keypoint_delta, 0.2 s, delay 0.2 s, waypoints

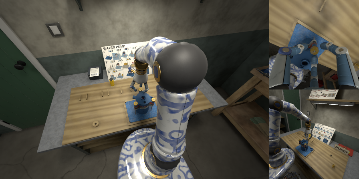R 36 536 454, 0 100 1, 96 -1 27, 42, tips 0 -29 146, 25 13 146, -26 15 147. Base. Camera 705, 0 77 64, 100 0 0

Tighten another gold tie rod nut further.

R499470491513499474482499528t500500500i500500500m500500500 B500500500
